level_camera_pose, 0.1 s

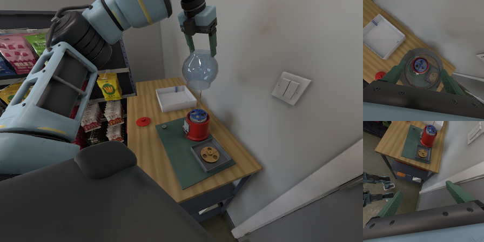R 288 155 -37, -15 78 61, 66 -38 65, 110. L 77 87 514, 31 90 32, 71 0 -70, 88. Base. Head 39 40. Camera 1370, 0 64 77, 100 0 0
R572539241485578561566462565110 L519522378531590532571500430088 B500500500 E500500

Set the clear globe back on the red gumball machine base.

L522532379533589532570500428084 E499500
